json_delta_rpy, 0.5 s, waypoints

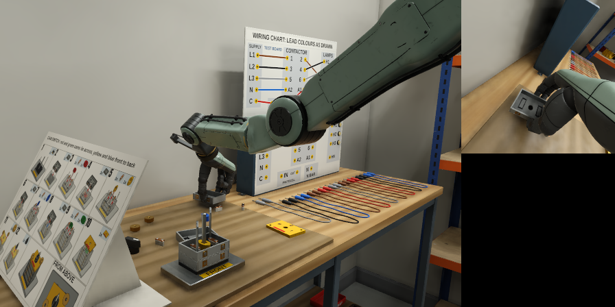R 815 133 49, 16 8 -98, 44 -90 0, 55, tips 19 20 148, 31 93 150, 8 94 149, -13 49 71. Base. Camera -262 517 399, 91 -37 -19, -38 -93 2

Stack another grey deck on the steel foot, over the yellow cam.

{"arm": {"position": {"x": -0.7, "y": -0.4, "z": 4.6}, "rotation": {"roll": 0.0, "pitch": 0.1, "yaw": 0.5}, "grip": 0.35, "thumb": {"thumb_x": 2.0, "thumb_y": 15.9, "thumb_z": -2.0}, "index": {"index_x": -1.0, "index_y": -10.1, "index_z": -0.9}, "middle": {"middle_x": 0.0, "middle_y": -7.0, "middle_z": -1.0}, "ring": {"ring_x": 0.0, "ring_y": 2.6, "ring_z": -3.3}}, "base": {"forward": -0.2, "left": 0.0, "turn_left": 0.0}}
